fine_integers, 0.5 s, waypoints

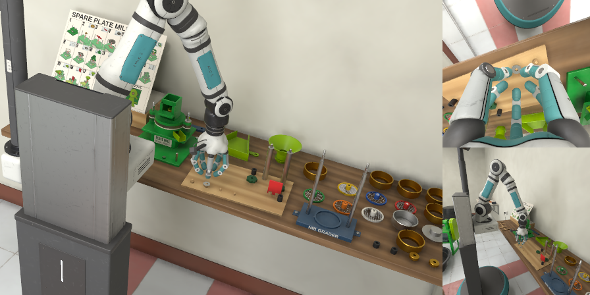R 341 -228 76, 0 0 -100, 95 30 0, 34, tips 0 -25 147, 24 -8 147, 15 20 147, -14 20 147, -24 -8 147. Base. Camera -1106 -655 1119, 82 22 -53, 34 -93 13
34098,-22809,7556,18607,25311,57,3393,0,-2510,14655,2372,-764,14693,1481,2011,14678,-1420,2036,14674,-2354,-787,14680,0,0,0

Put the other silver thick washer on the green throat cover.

34226,-22705,2375,18580,25266,-71,3357,0,-2468,14654,2322,-784,14711,1496,2016,14675,-1419,2001,14671,-2311,-748,14677,11,-8,-1
